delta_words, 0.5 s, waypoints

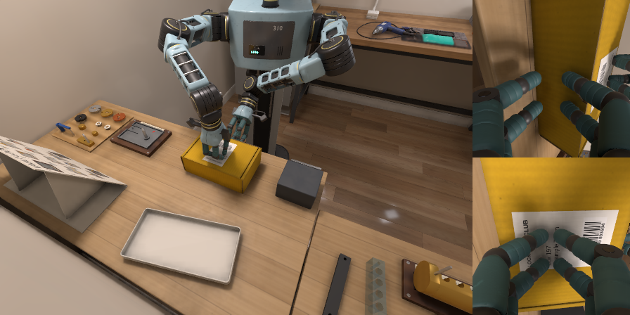R -78 550 517, 4 100 9, 44 -10 89, 4, tips 19 -10 132, 19 10 131, -19 10 131, -19 -10 131. L -23 599 627, -36 59 -73, -26 -81 -52, 20, tips 19 18 131, 19 -18 131, -19 -18 131, -19 18 131. Base. Camera 647, -2 74 67, 100 3 0

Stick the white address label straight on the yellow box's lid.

R right 27 down 3 away 55 tipaway 6 tipright 3 close 1t499500500i500500500m500500500r500500500 L down 1 tipaway 0 open 1t500500500i500500500m500499501r500500500 B500500500
